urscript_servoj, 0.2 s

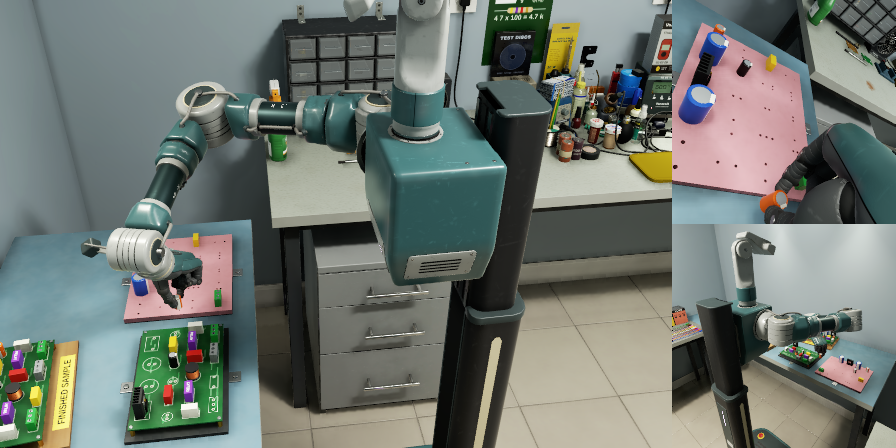R joints 86 29 -106 98 -93 111 4, 457 -136 62, -2 -2 -100, -39 -92 2, 2, tips 15 36 124, 15 61 125, 7 44 63, -10 42 57, -22 41 51. Torso joints 668. Base. Camera 295 856 885, -12 -82 -56, -99 14 0
servoj([1.5095, 0.4977, -1.8506, 1.7133, -1.6170, 1.9423, 0.0723])
rq_move(250)
set_thumb([0.015, 0.036, 0.124])
set_index([0.015, 0.061, 0.125])
set_middle([0.007, 0.044, 0.063])
set_ring([-0.010, 0.042, 0.057])
set_little([-0.022, 0.041, 0.051])
set_torso([0.668])
set_base([0.000, 0.000, 0.0000])

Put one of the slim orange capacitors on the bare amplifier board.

servoj([1.5524, 0.3744, -1.9229, 1.5364, -1.3843, 1.8549, 0.2779])
rq_move(255)
set_thumb([0.016, 0.049, 0.119])
set_index([0.017, 0.047, 0.120])
set_middle([0.007, 0.045, 0.063])
set_little([-0.021, 0.042, 0.051])
set_torso([0.670])
set_base([0.000, 0.000, 0.0002])
